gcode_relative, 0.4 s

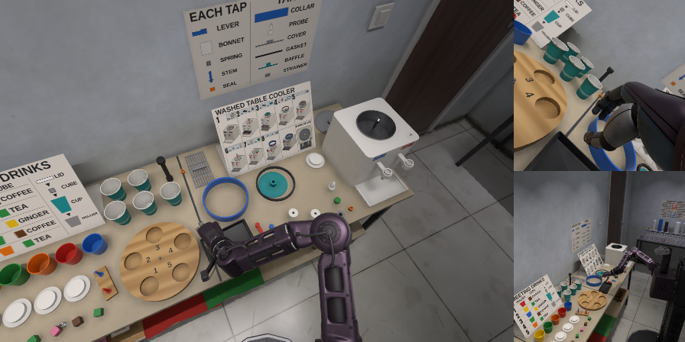R 559 -88 135, 31 2 -95, 95 7 31, 27, tips 13 20 105, 20 59 105, 5 59 105, -8 34 55, -18 32 50. Base. Camera 244 -59 988, 44 -30 -85, -54 -84 2

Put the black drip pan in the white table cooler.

G91 G1 X0.4 Y-0.2 Z-0.2 A0.0 B0.0 C0.0 S26.5
M100 (base) -18.7 7.6 -4.1
